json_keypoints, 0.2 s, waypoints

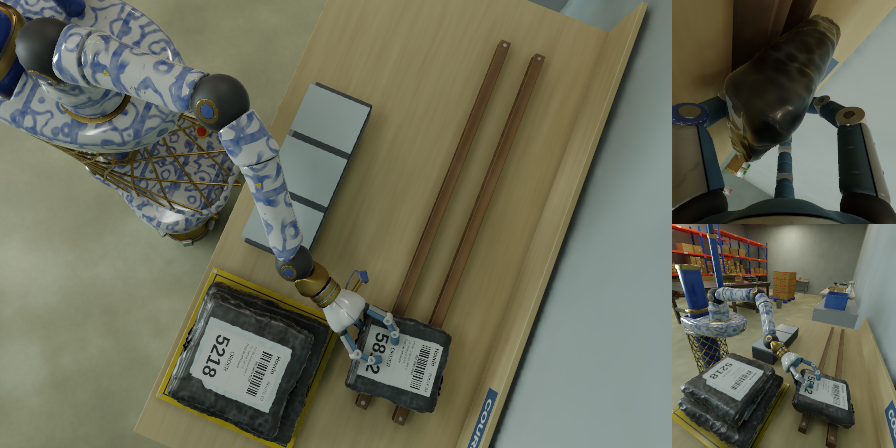R 820 -286 914, 89 -36 -28, 26 -10 96, 59, tips 0 -55 146, 24 16 147, -24 16 147. Base. Camera 679 -213 1962, -3 12 -99, 93 36 1
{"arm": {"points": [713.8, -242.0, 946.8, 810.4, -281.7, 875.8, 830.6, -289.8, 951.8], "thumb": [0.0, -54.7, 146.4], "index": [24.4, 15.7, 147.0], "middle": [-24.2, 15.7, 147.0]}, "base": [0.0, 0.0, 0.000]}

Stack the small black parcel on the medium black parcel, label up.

{"arm": {"points": [713.0, -242.3, 944.8, 816.4, -284.8, 899.3, 822.9, -287.4, 923.5], "thumb": [0.0, -17.7, 138.4], "index": [-8.6, -5.3, 124.0], "middle": [8.8, -5.3, 123.9]}, "base": [0.2, 0.0, 0.000]}
